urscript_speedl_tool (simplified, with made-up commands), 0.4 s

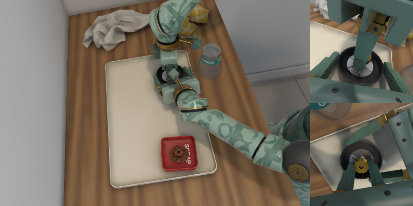R -17 712 574, 0 100 0, 3 0 -100, 28. L -15 731 568, -29 38 88, 95 0 31, 94. Base. Camera 766, -8 84 53, 100 9 0

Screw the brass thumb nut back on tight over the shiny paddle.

right: speedl(in_tool([0.001, 0.000, 0.000, 0.00, 0.02, 1.38]), a=5)
right: rq_move(255)
left: speedl(in_tool([0.000, 0.000, 0.000, 0.00, 0.00, 0.00]), a=5)
left: rq_move(62)
set_base([0.000, 0.000, 0.000])
